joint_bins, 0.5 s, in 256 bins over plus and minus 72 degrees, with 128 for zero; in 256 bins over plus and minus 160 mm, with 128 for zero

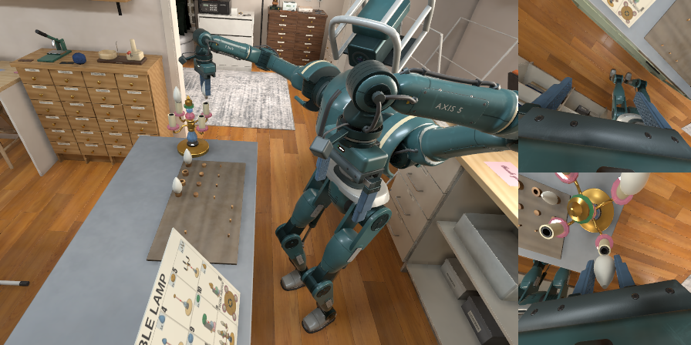R joints 89 81 -68 89 -90 110 -1, 397 -513 260, 0 0 -100, 15 -99 0, 33. L joints -8 129 28 100 132 -97 26, 370 348 402, 0 0 -100, 0 -100 0, 110. Torso joints 444. Base. Camera 688 653 763, -34 -71 -62, -92 40 5

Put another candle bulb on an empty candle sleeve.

125 128 126 129 128 123 128 0 128 128 128 128 128 128 128 255 128 128 128 128
